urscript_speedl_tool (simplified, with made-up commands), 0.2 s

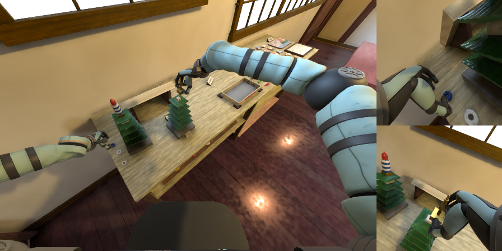R -32 339 431, -32 91 -26, -63 0 77, 12, tips 14 22 91, 14 56 92, 5 38 53. L -395 558 311, 22 97 13, 51 0 -86, 24, tips 13 -14 90, 13 -64 91, 5 -37 62. Base. Head 0 46. Camera 595, 0 80 60, 100 0 0

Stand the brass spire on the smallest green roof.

right: speedl(in_tool([0.026, 0.022, 0.062, 0.04, 0.00, -0.07]), a=5)
right: rq_move(255)
right: set_thumb([0.000, 0.000, 0.000])
right: set_index([0.000, 0.000, 0.000])
right: set_middle([0.000, 0.000, 0.000])
left: speedl(in_tool([0.000, 0.000, 0.000, 0.00, 0.00, 0.00]), a=5)
left: rq_move(180)
left: set_thumb([0.000, 0.000, 0.000])
left: set_index([0.000, 0.000, 0.000])
left: set_middle([0.000, 0.000, 0.000])
set_base([0.000, 0.000, 0.00])
set_head([0.00, 0.00])
